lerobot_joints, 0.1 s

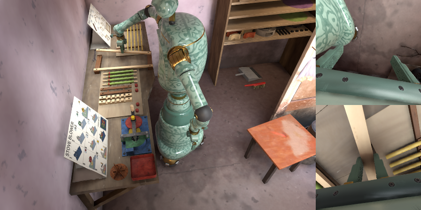R joints 47 77 -64 89 103 -81 -128, 395 -515 874, 0 -1 -100, -30 -95 0, 25. L joints -24 62 -67 97 -14 -36 103, -22 361 636, 6 -4 -100, 8 100 -4, 110. Torso joints 376. Base. Camera 290 1253 2020, -7 -68 -73, -99 14 -4
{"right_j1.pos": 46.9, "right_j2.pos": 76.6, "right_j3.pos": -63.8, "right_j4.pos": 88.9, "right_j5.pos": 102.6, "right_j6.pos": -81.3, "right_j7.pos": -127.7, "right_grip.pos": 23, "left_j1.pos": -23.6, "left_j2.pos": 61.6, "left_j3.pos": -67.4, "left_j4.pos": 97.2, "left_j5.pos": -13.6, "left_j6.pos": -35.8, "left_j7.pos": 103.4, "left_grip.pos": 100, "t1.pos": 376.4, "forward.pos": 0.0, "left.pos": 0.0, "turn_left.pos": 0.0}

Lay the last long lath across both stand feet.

{"right_j1.pos": 45.6, "right_j2.pos": 77.4, "right_j3.pos": -63.4, "right_j4.pos": 88.3, "right_j5.pos": 102.2, "right_j6.pos": -79.4, "right_j7.pos": -137.1, "right_grip.pos": 14, "left_j1.pos": -23.6, "left_j2.pos": 61.6, "left_j3.pos": -67.4, "left_j4.pos": 97.1, "left_j5.pos": -13.6, "left_j6.pos": -35.8, "left_j7.pos": 103.4, "left_grip.pos": 100, "t1.pos": 376.4, "forward.pos": 0.1, "left.pos": 0.1, "turn_left.pos": 0.0}
